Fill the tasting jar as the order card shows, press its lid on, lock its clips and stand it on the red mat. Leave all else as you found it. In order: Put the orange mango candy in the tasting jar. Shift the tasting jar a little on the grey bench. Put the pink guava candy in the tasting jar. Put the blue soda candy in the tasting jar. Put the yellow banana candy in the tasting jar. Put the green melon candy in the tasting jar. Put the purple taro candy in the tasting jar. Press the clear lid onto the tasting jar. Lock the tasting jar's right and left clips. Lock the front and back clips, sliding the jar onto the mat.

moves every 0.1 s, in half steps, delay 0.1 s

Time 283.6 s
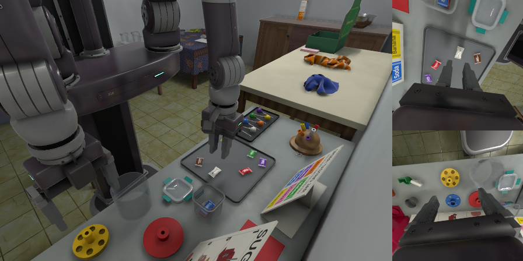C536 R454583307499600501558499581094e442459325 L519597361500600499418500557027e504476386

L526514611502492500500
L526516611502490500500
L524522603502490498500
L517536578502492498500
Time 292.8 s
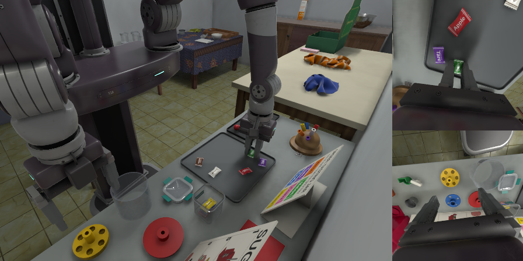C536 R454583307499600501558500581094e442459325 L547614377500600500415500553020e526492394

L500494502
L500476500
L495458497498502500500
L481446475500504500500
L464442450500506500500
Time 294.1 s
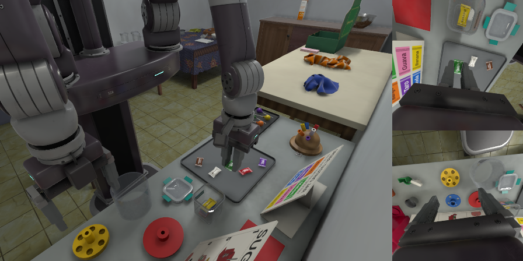C536 R454583307499600501558500581094e442459325 L523595343501600500422500562020e504481379

L445500425500506500500
L458502441498506500500
L475502466
hold
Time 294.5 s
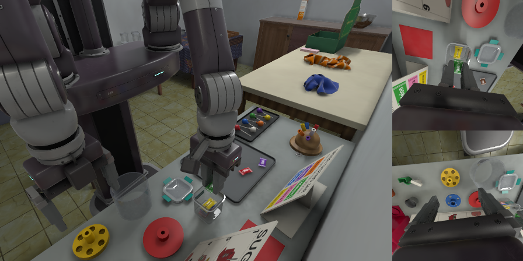C536 R454583307499600501558500581094e442459325 L512595326501600501425500566020e496487371

hold
hold
hold
L498508500
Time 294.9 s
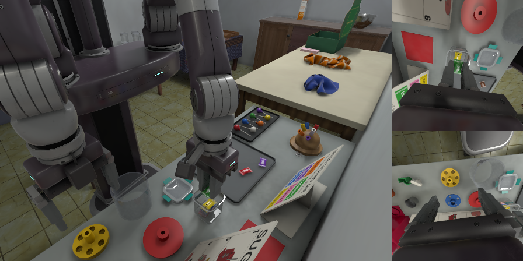C536 R454583307499600501558500581094e442459325 L511595325500600500425500566020e495487371

L498520502
L498534502
L500540502
L500534502
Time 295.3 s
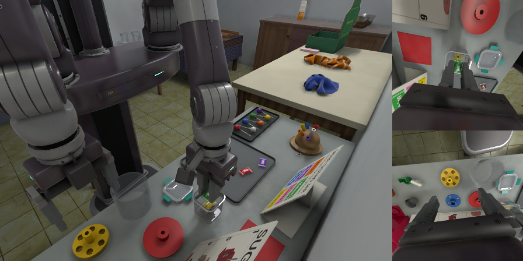C536 R454583307499600501558500581094e442459325 L511600325500600500425500566020e495491370

L500520500498500500503
L498510502
hold
L500498502
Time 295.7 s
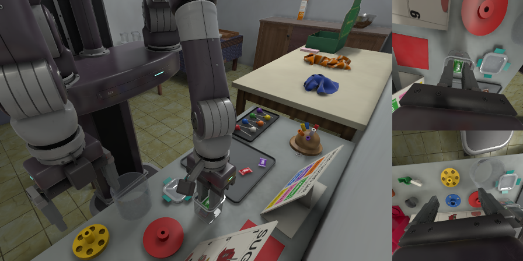C536 R454583307499600501558500581094e442459325 L511605325500600500425500566023e496495368

hold
hold
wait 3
L498478502
L501456504500500500504
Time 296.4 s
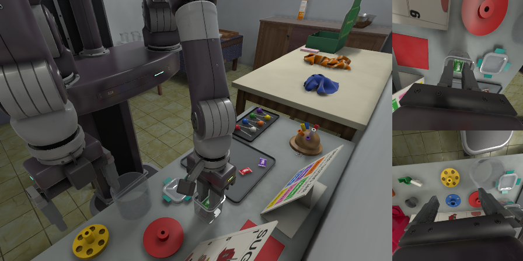C536 R454583307499600501558500581094e442459325 L511605325500600500425500566023e496495368

L503440507500498500500
L513438516500496500500
L534466536500492500500
L556498558502488500500
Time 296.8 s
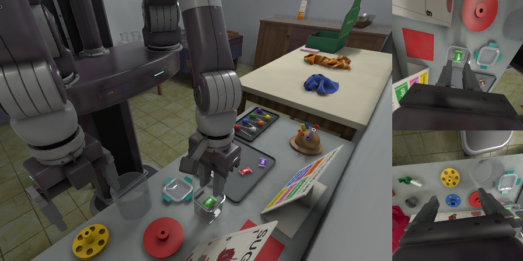C536 R454583307499600501558500581094e442459325 L513593327500600499423501564027e496486372

L569514572502488500500
L574516575500488500500
L576516579500488500500
L574516577500488498500
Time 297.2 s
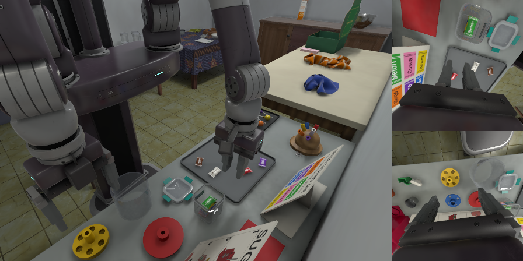C536 R454583307499600501558500581094e442459325 L528596342499600500418500557027e505483378

L575516579502486498500
L574516577502486498500
L575520579500488500500
L569524572500488500500
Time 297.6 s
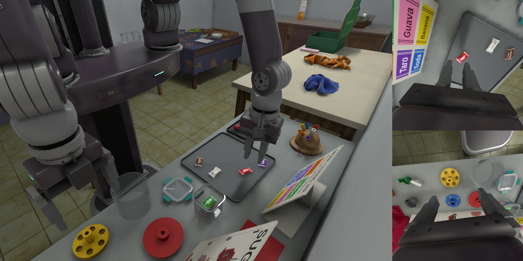C536 R454583307499600501558500581094e442459325 L544600359500600499413500548027e516484387

L551536553502488498500
L531544533502492498500
L515530515502496498500
L505510505
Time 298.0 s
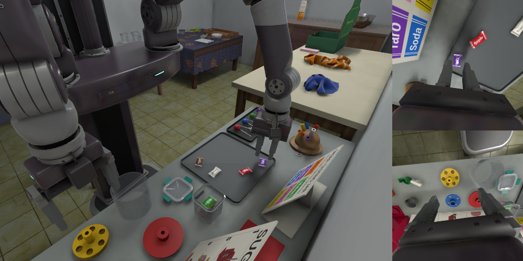C536 R454583307499600501558500581094e442459325 L554608369499600500409500542027e525490392

L500500502
hold
hold
hold
L498510500
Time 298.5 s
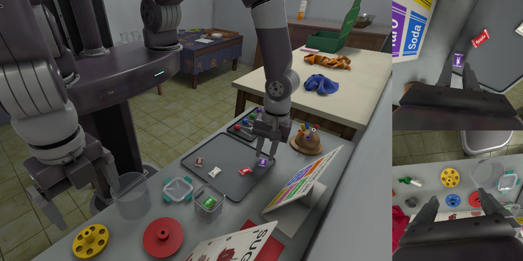C536 R454583307499600501558500581094e442459325 L554608369500600500409500542027e526491392

L496522503
L496524503
L498520502
L498512502
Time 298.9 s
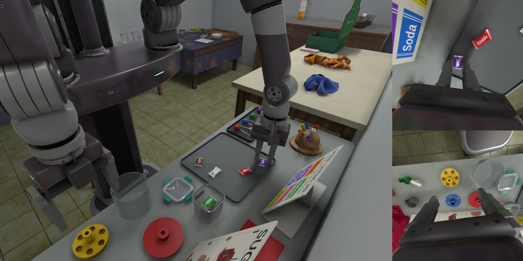C536 R454583307499600501558500581094e442459325 L554612369500600500409500542027e527494392

hold
hold
L500498500498500500490
hold
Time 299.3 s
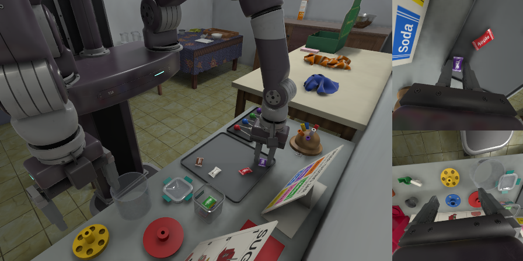C536 R454583307499600501558500581094e442459325 L554614369500600500409500542027e527495391

L498498502500500500500
L498498502
L498496500
L500478500
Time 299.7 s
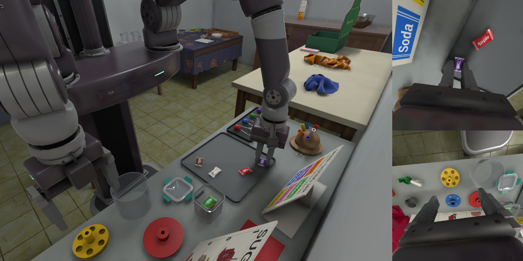C536 R454583307499600501558500581094e442459325 L554614369500600500409500542020e527495391

L495458497500502500500
L480444481500508500500
L458442461500512500500
L442454442500512500500
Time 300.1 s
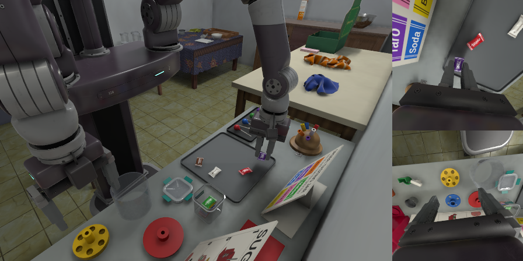C536 R454583307499600501558500581094e442459325 L551605366501600500411501545020e524489392

L429470430500512502500
L424476423500514502500
L424476425498514502500
L424476425498514502500
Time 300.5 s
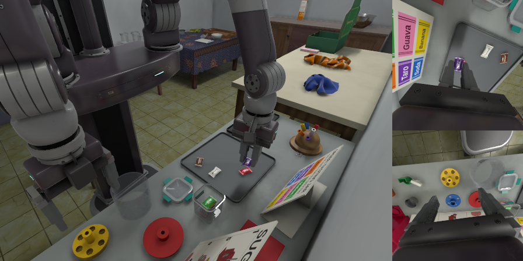C536 R454583307499600501558500581094e442459325 L536598351501600500416500554020e513484384

L422478424498514500500
L422488422498512500500
L424496425500512502500
L437500437500512502500
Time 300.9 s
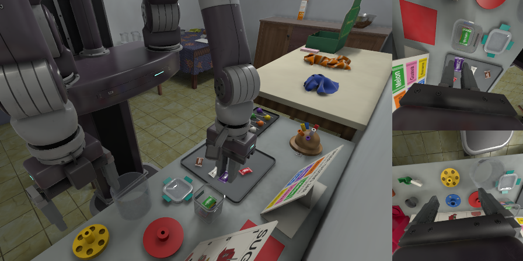C536 R454583307499600501558500581094e442459325 L519595334501600500421500562020e501484376

L450502451498508500500
L472502473496504501500
L490500492
hold
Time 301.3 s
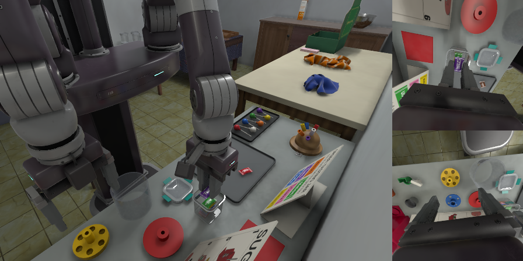C536 R454583307499600501558500581094e442459325 L511595325500600500425500566020e495487371

hold
hold
L501508504
L503520504
L503526504
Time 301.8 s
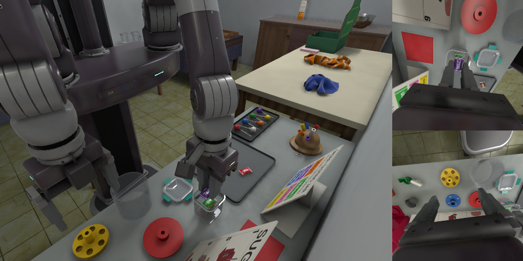C536 R454583307499600501558500581094e442459325 L511596325500600500425500566020e495488371

L503526506
L501522504
L500516502500500500510
L500510502500500500503
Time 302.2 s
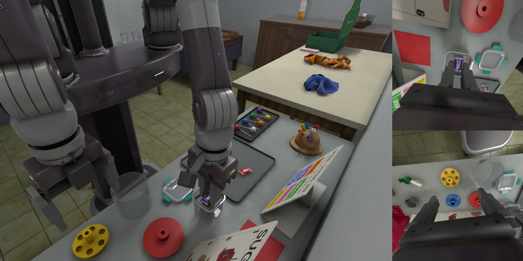C536 R454583307499600501558500581094e442459325 L511602325500600500425500566020e496492370

hold
hold
hold
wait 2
L498478502500502500500
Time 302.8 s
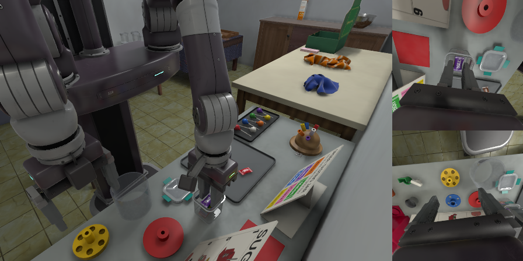C536 R454583307499600501558500581094e442459325 L511603325500600500425500566023e496493369

R503498504 L501458506500504500500
R513504514498492500500 L507452527500514500500
R528512529498484500500 L516454552500524500540
R548520548500476500500 L525464575500530500540
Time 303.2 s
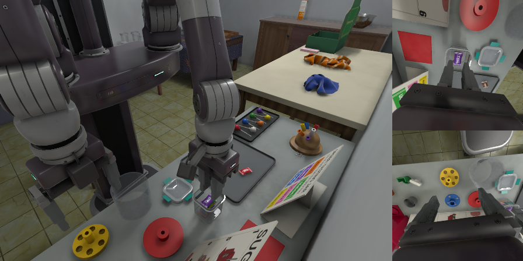C536 R456584308499600501556500583094e443460325 L512596328500600500428500570023e496487372

R563528561500468500500 L529472594502534500540
R570530566500462498500e534516516 L530476602502534500540e523446546
R570532568502462498500 L532476602502534500540
R573532569500462498500 L532476604502536500540
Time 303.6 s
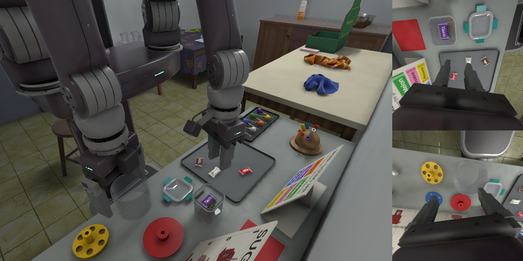C536 R468589319499600500536500593094e454464331 L518590346500600499447501585050e500475382

R572532567500462498500 L532476602502536500531
R570536566502462498500 L532476604502534500500
R563540561502462498500 L530476600502532500500
R546544546502468498500 L521482577502526500500
